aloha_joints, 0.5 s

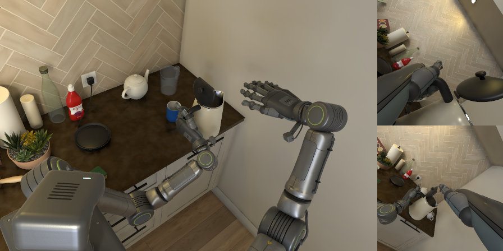R joints 82 8 73 62 -99 -35, 729 71 547, 24 27 -93, 3 96 28, 34, tips 67 123 88, 32 168 119, 5 183 121, -21 172 116, -48 146 102. L joints 32 -3 92 79 81 -28, 709 384 365, 76 61 22, 64 -76 -10, 0, tips 64 -119 92, 26 -50 89, 6 -53 87, -14 -54 83, -35 -60 88. Torso joints 891. Camera 47 -243 1211, 50 47 -73, 77 -63 11
[0.562, -0.051, 1.599, 1.387, 1.408, -0.484, 0.00, 0.064, -0.119, 0.092, 0.026, -0.050, 0.089, 0.006, -0.053, 0.087, -0.014, -0.054, 0.083, -0.035, -0.060, 0.088, 1.427, 0.135, 1.272, 1.078, -1.722, -0.616, 0.30, 0.067, 0.123, 0.088, 0.032, 0.168, 0.119, 0.005, 0.183, 0.121, -0.021, 0.172, 0.116, -0.048, 0.146, 0.102, 0.891]

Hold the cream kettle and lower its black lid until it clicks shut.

[0.691, -0.091, 1.438, 1.382, 1.404, -0.427, 0.00, 0.065, -0.119, 0.092, 0.027, -0.051, 0.086, 0.006, -0.054, 0.085, -0.014, -0.055, 0.083, -0.035, -0.060, 0.088, 1.388, 0.134, 1.303, 1.120, -1.699, -0.662, 0.30, 0.067, 0.124, 0.088, 0.031, 0.171, 0.115, 0.005, 0.182, 0.122, -0.021, 0.172, 0.116, -0.048, 0.147, 0.101, 0.891]
